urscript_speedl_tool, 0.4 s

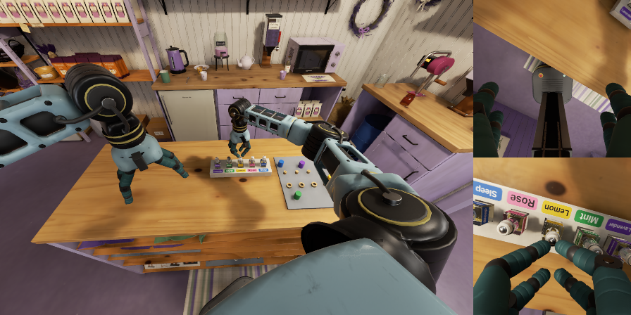R 14 525 528, 0 100 -1, -95 0 -30, 4, tips 19 -9 130, 19 11 131, -19 10 131, -19 -10 131. L -199 324 226, 0 100 0, 84 0 54, 112, tips 19 66 131, 19 -66 131, -19 -66 131, -19 66 131. Head -33 47. Camera 636, 0 73 68, 100 0 0

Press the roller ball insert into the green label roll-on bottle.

speedl(in_tool([-0.023, 0.101, -0.001, 0.01, 0.00, -0.14]), a=5) # right
rq_move(255) # right
set_thumb([0.000, 0.042, -0.027]) # right
set_index([0.000, -0.070, -0.043]) # right
set_middle([0.000, -0.065, -0.046]) # right
set_ring([0.000, 0.066, -0.046]) # right
speedl(in_tool([-0.003, -0.001, -0.001, 0.00, 0.00, 0.00]), a=5) # left
rq_move(0) # left
set_thumb([0.000, 0.000, 0.000]) # left
set_index([0.000, 0.000, 0.000]) # left
set_middle([0.000, 0.000, 0.000]) # left
set_ring([0.000, 0.000, 0.000]) # left
set_head([0.00, 0.00])
